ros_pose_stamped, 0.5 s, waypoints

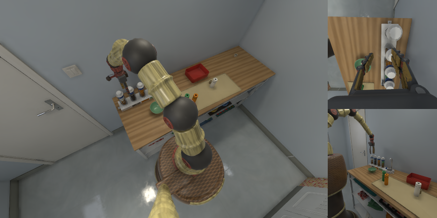R 707 135 275, 0 0 -100, 100 7 0, 60. Base. Camera 38 163 1055, 41 -23 -88, -48 -88 0
pose: {position: {x: 0.7067, y: 0.1352, z: 0.2746}, orientation: {x: 0.682, y: 0.731, z: 0.001, w: 0.001}}
gripper: {position: 0.0603}
base: {forward: 0.0000, left: 0.0000, turn_left: 0.000}

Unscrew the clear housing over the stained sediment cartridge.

pose: {position: {x: 0.7561, y: 0.2026, z: 0.2699}, orientation: {x: 0.793, y: 0.609, z: 0.005, w: 0.000}}
base: {forward: 0.0001, left: 0.0001, turn_left: 0.000}
